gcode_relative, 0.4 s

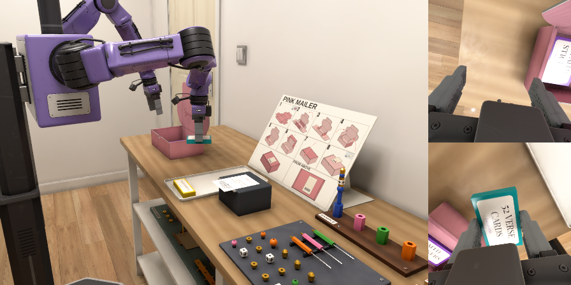R 494 -101 119, 0 0 -100, -52 -85 0, 58. L 501 320 142, 17 -1 -99, -8 -100 0, 94. Base. Camera -116 -1159 474, 51 80 -30, 84 -54 0

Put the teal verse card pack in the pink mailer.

T1 G91 G1 X8.0 Y87.1 Z1.8 A-0.3 B-0.2 C16.3 S54.8
